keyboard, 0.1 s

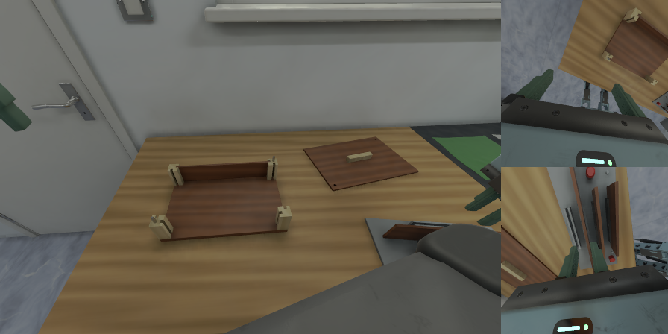R 492 344 203, -1 100 0, -7 0 -100, 24. L -335 111 173, 0 100 0, 95 0 31, 110. Base. Head -18 45. Camera 486, 0 71 71, 100 0 0

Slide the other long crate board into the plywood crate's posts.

R> d1 f9 s1
